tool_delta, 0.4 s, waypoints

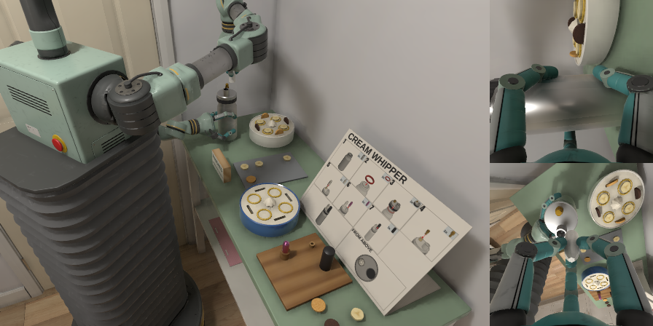R -44 513 1194, 1 100 3, 83 1 -56, 17, tips 0 -16 146, 14 8 145, -14 8 146. L -49 725 1191, 87 10 48, 17 86 -49, 78, tips 0 42 145, 30 -12 144, -55 -36 146. Base. Camera 813, 1 62 78, 100 -1 0

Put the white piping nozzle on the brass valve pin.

R521460517499496494485t500516492i480488488m521488487 L499500500500500500485t499487498i472497491m547528491 B500500500
